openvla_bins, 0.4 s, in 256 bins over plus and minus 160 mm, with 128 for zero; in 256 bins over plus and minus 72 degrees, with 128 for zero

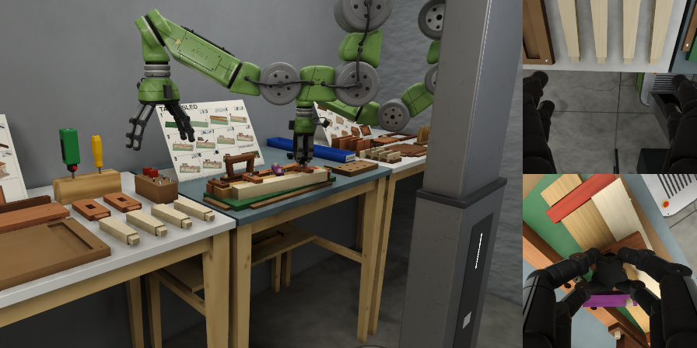R 146 -57 1435, -1 96 28, 12 28 -95, 17, tips 18 -17 146, 18 16 145, -18 12 145, -18 -12 145. L -244 -84 989, -1 96 27, 73 -18 66, 126, tips 18 74 147, 18 -74 147, -18 -74 147, -18 74 147. Base. Camera 436, 1 -96 -27

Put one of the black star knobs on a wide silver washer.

128 128 128 127 206 150 0 128 126 129 128 129 130 127 124 126 127 132 126 128 128 128 128 128 128 255 128 128 128 128 128 128 128 128 128 128 128 128 128 128 128
